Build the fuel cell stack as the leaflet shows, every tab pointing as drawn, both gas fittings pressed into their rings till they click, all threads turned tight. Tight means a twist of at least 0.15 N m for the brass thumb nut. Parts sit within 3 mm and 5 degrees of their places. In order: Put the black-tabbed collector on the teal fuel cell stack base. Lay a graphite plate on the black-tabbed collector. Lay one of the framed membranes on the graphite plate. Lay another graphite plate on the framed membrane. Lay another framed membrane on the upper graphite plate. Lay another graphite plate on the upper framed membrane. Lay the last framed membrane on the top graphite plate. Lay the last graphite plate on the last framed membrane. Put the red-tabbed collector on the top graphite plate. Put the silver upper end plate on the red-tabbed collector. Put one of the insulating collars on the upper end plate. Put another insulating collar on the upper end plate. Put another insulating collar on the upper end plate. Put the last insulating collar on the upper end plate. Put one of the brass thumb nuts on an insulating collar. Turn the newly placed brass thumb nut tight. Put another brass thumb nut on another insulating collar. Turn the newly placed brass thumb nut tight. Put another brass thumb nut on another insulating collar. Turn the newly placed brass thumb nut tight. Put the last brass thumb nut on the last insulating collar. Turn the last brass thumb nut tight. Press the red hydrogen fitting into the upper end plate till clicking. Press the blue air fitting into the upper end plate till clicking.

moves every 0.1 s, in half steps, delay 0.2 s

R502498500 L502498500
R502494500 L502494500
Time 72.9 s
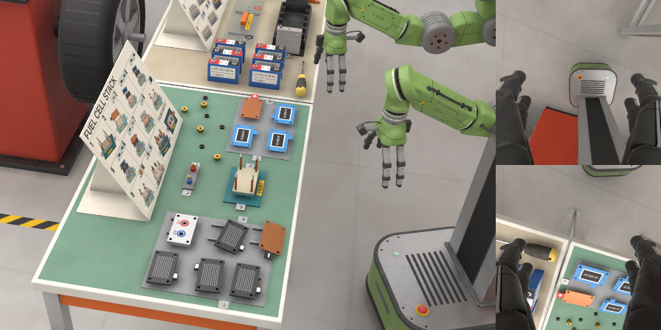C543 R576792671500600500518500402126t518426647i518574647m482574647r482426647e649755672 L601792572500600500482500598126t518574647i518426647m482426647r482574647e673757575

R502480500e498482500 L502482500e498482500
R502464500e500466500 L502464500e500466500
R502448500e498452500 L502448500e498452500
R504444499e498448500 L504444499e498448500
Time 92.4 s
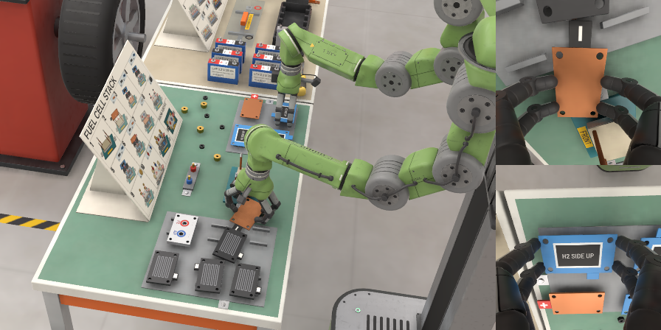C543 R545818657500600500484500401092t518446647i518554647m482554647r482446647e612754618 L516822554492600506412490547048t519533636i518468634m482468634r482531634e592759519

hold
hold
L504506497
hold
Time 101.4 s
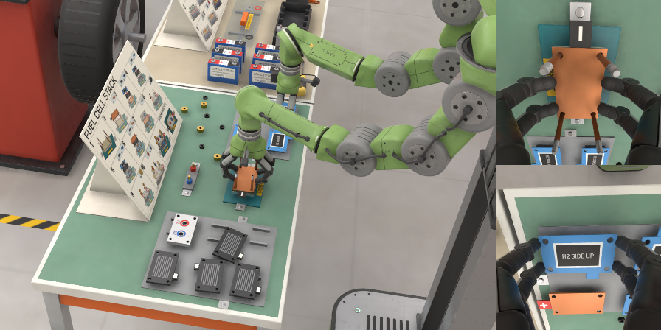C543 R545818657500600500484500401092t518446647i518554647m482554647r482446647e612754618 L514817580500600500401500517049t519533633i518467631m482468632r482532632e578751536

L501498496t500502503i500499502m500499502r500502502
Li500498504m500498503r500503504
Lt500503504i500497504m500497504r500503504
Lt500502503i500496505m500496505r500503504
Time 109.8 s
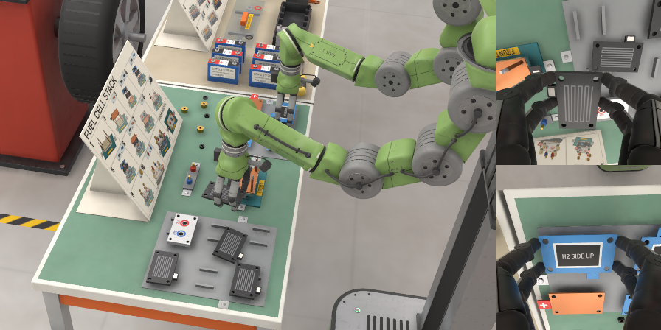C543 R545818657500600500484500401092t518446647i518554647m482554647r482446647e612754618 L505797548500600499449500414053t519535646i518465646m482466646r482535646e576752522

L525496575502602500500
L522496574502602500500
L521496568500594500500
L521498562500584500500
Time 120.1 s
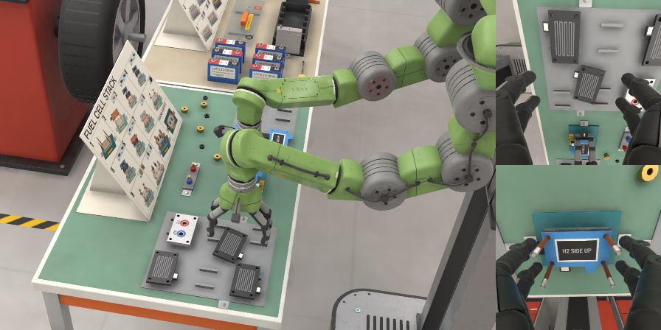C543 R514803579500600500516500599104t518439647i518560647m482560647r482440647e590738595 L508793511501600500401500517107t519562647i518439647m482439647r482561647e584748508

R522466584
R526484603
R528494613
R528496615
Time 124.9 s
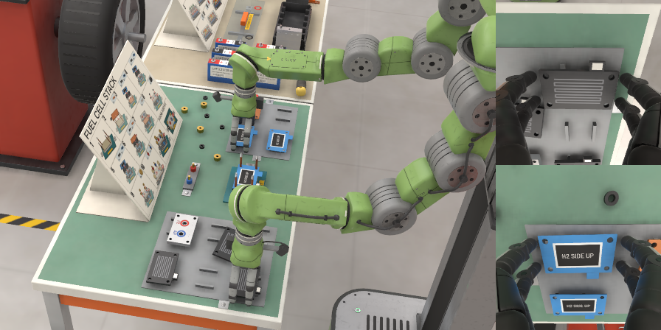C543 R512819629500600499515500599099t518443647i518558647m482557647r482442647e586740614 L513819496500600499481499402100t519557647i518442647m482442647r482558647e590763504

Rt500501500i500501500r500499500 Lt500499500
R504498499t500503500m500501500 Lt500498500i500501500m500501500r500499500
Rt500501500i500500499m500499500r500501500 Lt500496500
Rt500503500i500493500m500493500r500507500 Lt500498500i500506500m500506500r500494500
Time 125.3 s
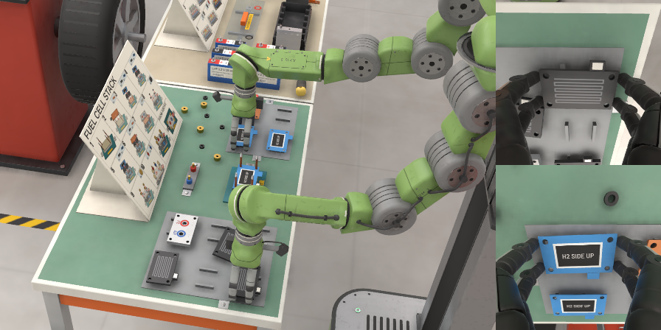C543 R512819629500600499515500599095t518444647i518555647m482555647r482444647e586740614 L513819496500600499481499402094t519556647i518445647m482445647r482555647e590763504

Rt500505501i500490501m500489501r500510501 Lt500495501i500512501m500511501r500489501
Ri500491501
Li500509501
Rt500505500i500493500
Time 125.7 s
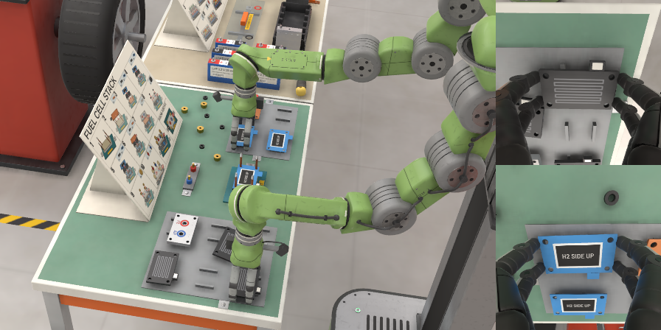C543 R512819629500600499515500599092t518445647i518553647m482554647r482446647e586740614 L513819496500600499481499402092t519555647i518447647m482447647r482555647e590763504

Lt500495500m500508500
hold
R502496500
R502494500
R502494500
R502494500
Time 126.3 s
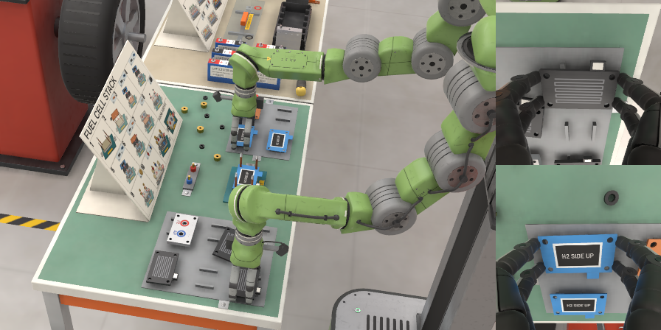C543 R512819629500600499515500599092t518445647i518553647m482554647r482446647e586740614 L513819496500600499481499402092t519555647i518447647m482447647r482555647e590763504

hold
hold
hold
L502484502t500492500i500514500m500514500r500484500
L503468508502500500500t500490500i500516500m500516500r500482500
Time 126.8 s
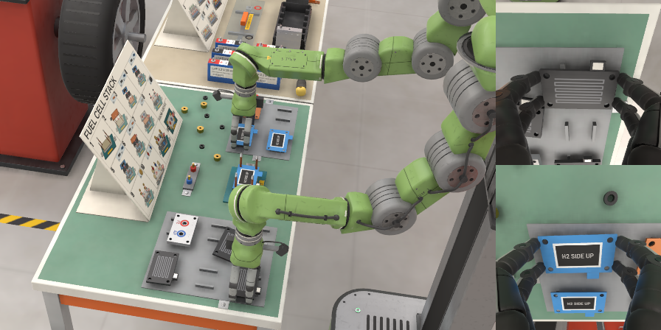C543 R512818629500600500515500599092t518445647i518553647m482554647r482446647e586740614 L513819496500600499481499402092t519555647i518447647m482447647r482555647e590763504

L501456538i500517500
L502454570i500516500
R502498502 L501456597r500483500
L501458609500498500500i500515500r500484500
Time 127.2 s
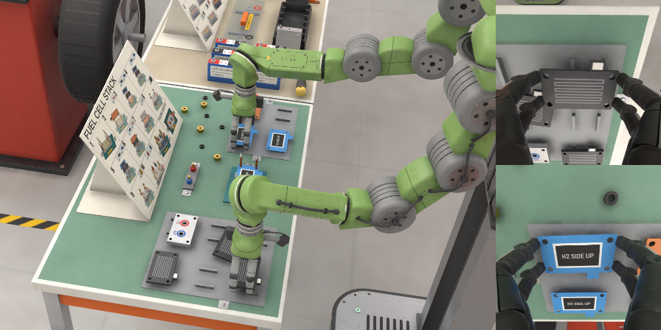C543 R512818629500600500515500599092t518445647i518553647m482554647r482446647e586740614 L513812503500600500481500402091t519554647i518447647m482447647r482554647e590761505

L500462615t500492501m500514501r500485501
L499462613i500514501
L499462611t500493501i500513501m500513501r500486501
L499460613t500492500i500513500r500485500
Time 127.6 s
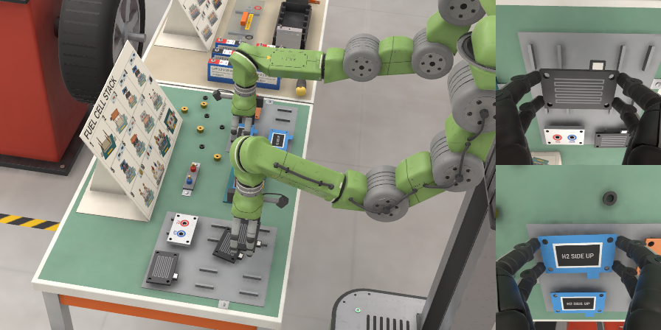C543 R512818630500600500515500599092t518445647i518553647m482554647r482446647e586740614 L513803528500600499482499402091t519554647i518447647m482447647r482554647e587759512

L502468615t500490500i500515500m500515500r500483500
L502476617i500516500m500516500r500482500
L502486617502498500500
L500492615
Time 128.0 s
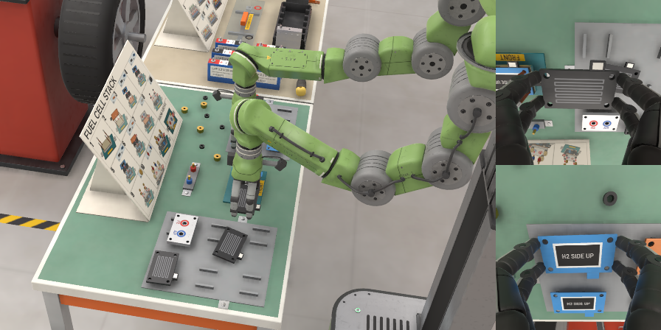C543 R512818629500600500515500599092t518445647i518553647m482554647r482446647e586740614 L513798549500600499482499402091t519554647i518447647m482447647r482554647e582755522

L499496611
L500496601
L502496576i500515500m500515500r500484500
L503498548
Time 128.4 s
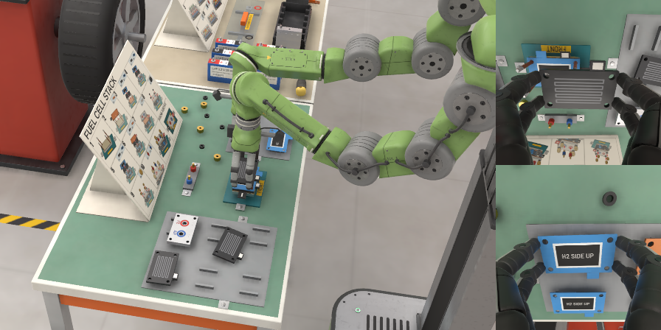C543 R512818630500600499515500599092t518445647i518553647m482554647r482446647e586740614 L512797572501600499483499401091t519554647i518447647m482447647r482554647e577751533

L503498520
hold
L501498496
hold
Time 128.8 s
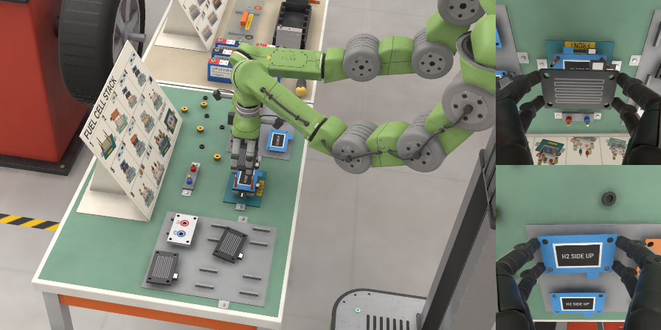C543 R512818630500600499515501599092t518445647i518553647m482554647r482446647e587740614 L513797579500600500483500401091t519554647i518447647m482447647r482554647e575749537

hold
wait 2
L501498496
hold
hold
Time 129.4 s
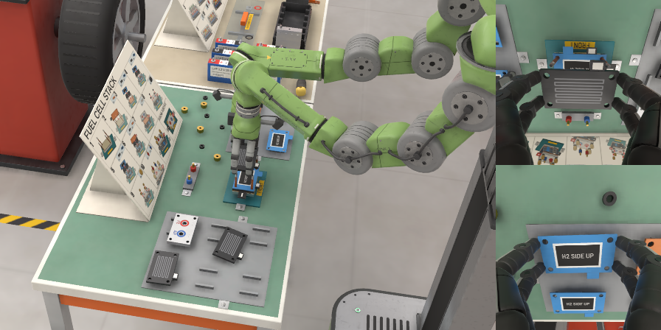C543 R512818630500600499515501599092t518445647i518553647m482554647r482446647e586740614 L512797579500600500483500401091t519554647i518447647m482447647r482554647e575750536

hold
L508506497
L512512496
L512518496
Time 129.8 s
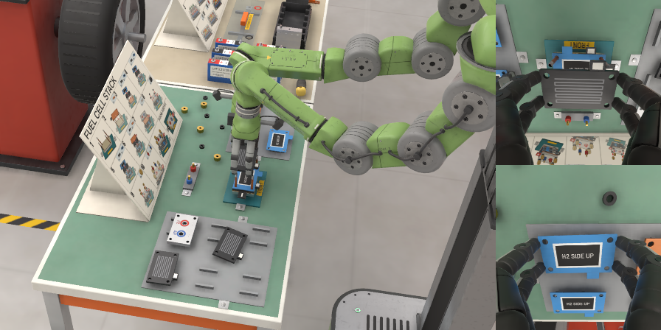C543 R512818630500600499515501599092t518445647i518553647m482554647r482446647e586740614 L513797579500600500483500401091t519554647i518447647m482447647r482554647e576750536

L508516497500498500500
L506518497
L502522500
L502532500
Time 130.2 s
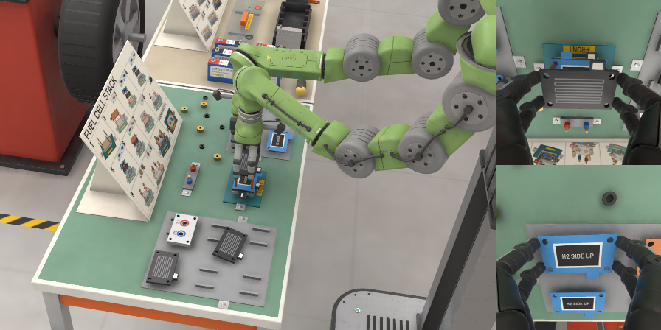C543 R512818630500600499515501599092t518445647i518553647m482554647r482446647e586740614 L514802578500600500484500401091t519554647i518447647m482447647r482554647e577752535

L502540498
L503542495
L502534498
L502522498
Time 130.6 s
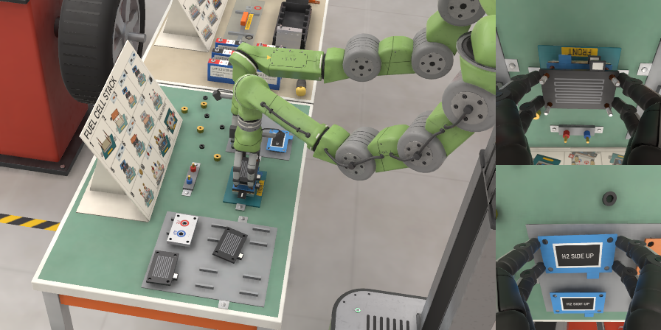C543 R512818630500600499515501599092t518445647i518553647m482554647r482446647e586740614 L514809578501600500484500401091t519554647i518447647m482447647r482554647e578753535

L502514498t500494500i500511500m500511500r500488500
Lt500498500i500504500m500504500r500496500
Lt500501500i500499500m500499500r500501500
Lt500501500i500499500m500499500r500501500
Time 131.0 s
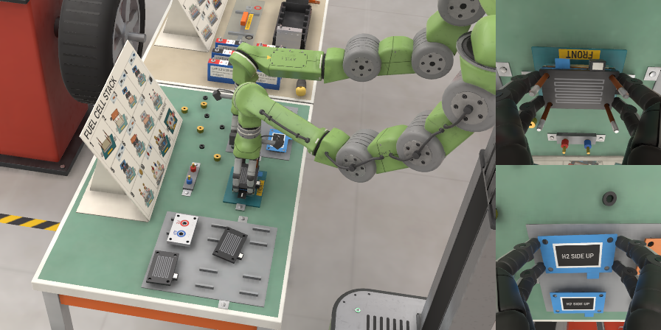C543 R512818630500600499515501599092t518445647i518553647m482554647r482446647e586740614 L514812578500600500484500401093t519555646i518446647m482446647r482555646e578754535

Lt500502500i500498500m500498500r500502500
Lt500502500i500498500m500498500r500502500
Lt500505500i500495500m500495500r500504500
Lt500503500i500496500
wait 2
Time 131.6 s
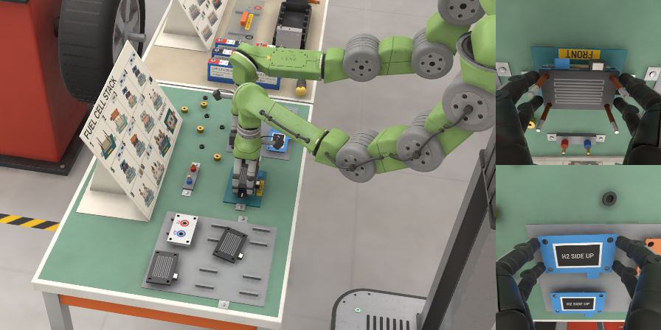C543 R512818630500600499515501599092t518445647i518553647m482554647r482446647e586740614 L514813578500600500484500401103t519560647i518441647m482440647r482560646e578754535

Li500499500
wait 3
L502486500
R504496497 L504468499
R504484497 L502442498
R503468494502500502500 L501426492500502502500t500502500i500498500m500498500r500502500
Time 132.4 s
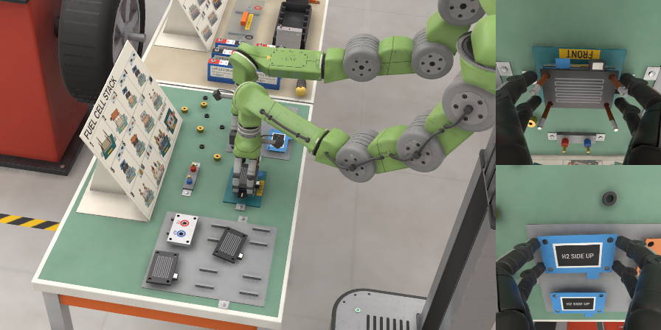C543 R512818630500600499515501599092t518445647i518553647m482554647r482446647e587740614 L514810578500600500484500401104t519560647i518440647m482440647r482560646e578754535

R502448473 L497436464500504502500
R505434449 L492456430501506504500m500498500
R506426426 L487480403503510504500
R508428414500502498500 L482494387503512506500
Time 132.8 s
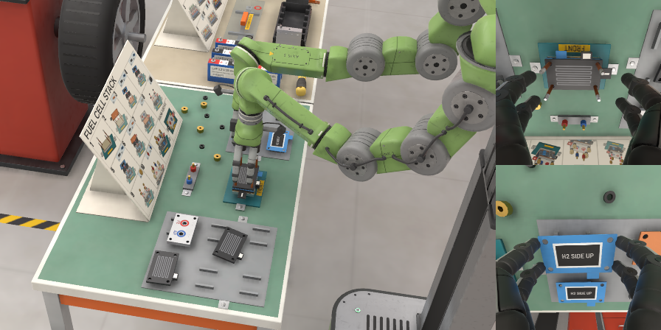C543 R513807623499600500515500599092t518445647i518553647m482554647r482446647e589738612 L513797570497600501481501402107t519562647i518439647m482439647r482562646e579753532

R509444402 L484510385501510506500
R510462394500502498500 L484518387501510506500
R511480387500502498500 L483528393501510506500
R509490390 L484536397501510508500
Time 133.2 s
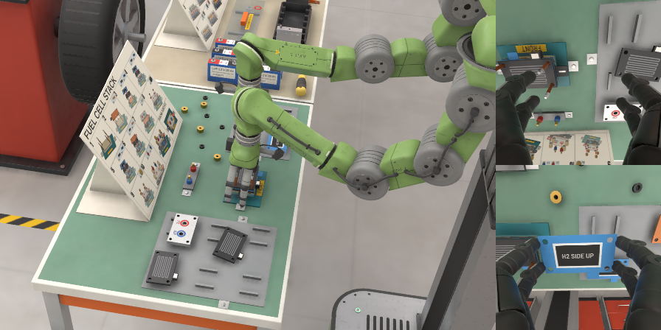C543 R514798606499600501516499599092t518445647i518553647m482554647r482446647e592736604 L509799550494600503474502403107t519562647i518439647m482438647r482562646e583757521

R509496392 L487540403501510508500
R509498404498502500500 L490536411499510506500
R508498426 L491524433501506508500
R506498455 L496516458501504508500
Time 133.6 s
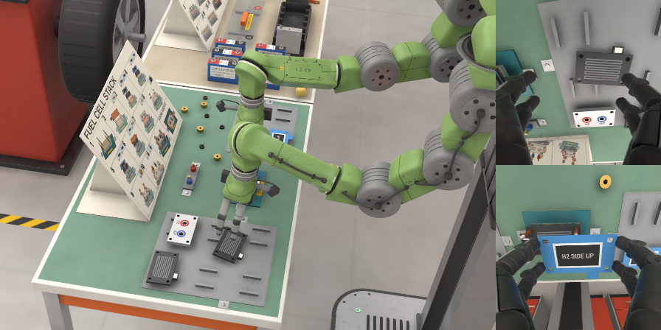C543 R515796584500600501517499599092t518445647i518553647m482554647r482446647e592736597 L506806530490599505467502406107t519562647i518439647m482438647r482562646e586761513

R503498479 L500506482
R503498495 L501500496
hold
hold
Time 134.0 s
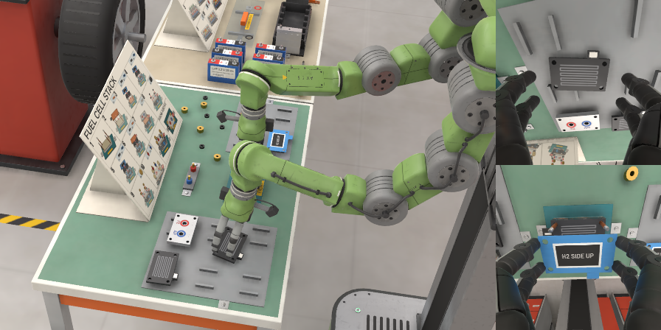C543 R516797578500600500517500598092t518445647i518553647m482554647r482446647e592736594 L505809524487599506465501406107t519562647i518439647m482438647r482562646e588762510

hold
hold
hold
L502498502
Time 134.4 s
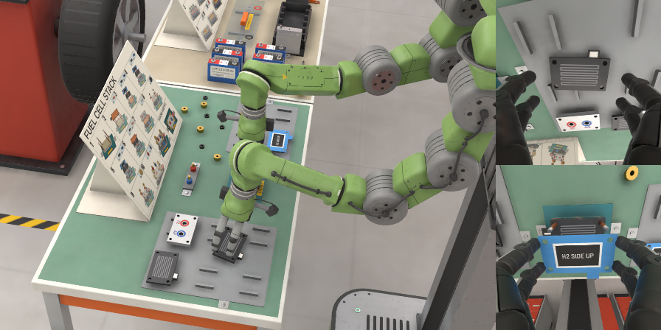C543 R516797578500600500517500599092t518445647i518553647m482554647r482446647e592736594 L505809524487599506465501406107t519562647i518439647m482438647r482562646e588762510

hold
hold
hold
R498506502 L502510500
R492514503 L502522500498498502500
